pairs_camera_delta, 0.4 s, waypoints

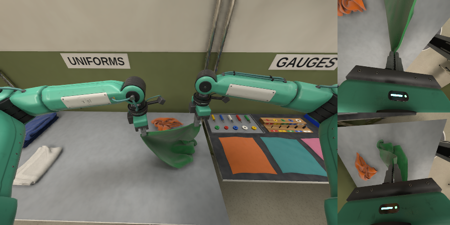R 131 51 535, 0 77 64, 10 64 -76, 4. L -110 87 497, 0 76 65, 26 62 -74, 3. Base. Head 0 40. Camera 1475, 0 -76 -64

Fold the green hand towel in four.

R: position x=-1 y=+2 z=-57 rotation rx=-0.1 ry=+1.4 rz=+1.2 grip=+2 | L: position x=-8 y=-10 z=-43 rotation rx=+0.1 ry=+4.3 rz=+3.7 grip=-3 | base forward=+0 left=+0 turn_left=+0.0
